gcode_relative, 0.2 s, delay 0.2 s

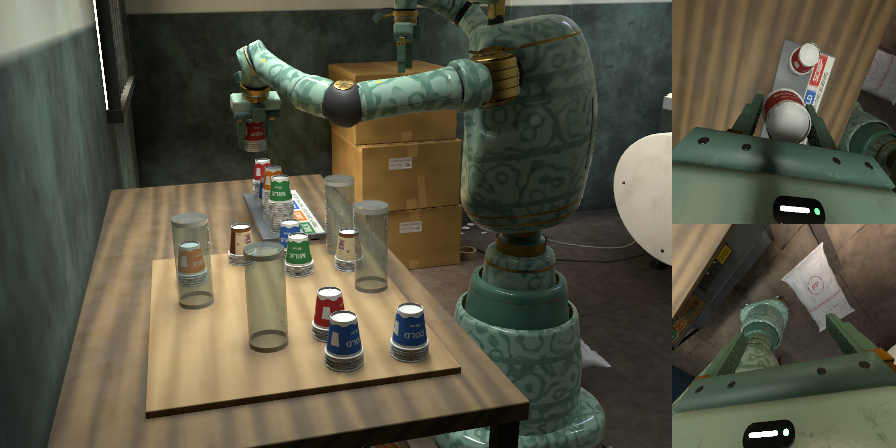R 350 -263 327, 0 0 -100, 0 -100 0, 110. L 644 176 189, 17 -29 -94, -85 -53 1, 56. Base. Camera 22 1720 519, 25 -92 -31, -97 -26 -2

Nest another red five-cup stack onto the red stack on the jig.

T2 G91 G1 X6.6 Y-31.4 Z-9.5 A0.1 B-0.4 C2.7 S52.7
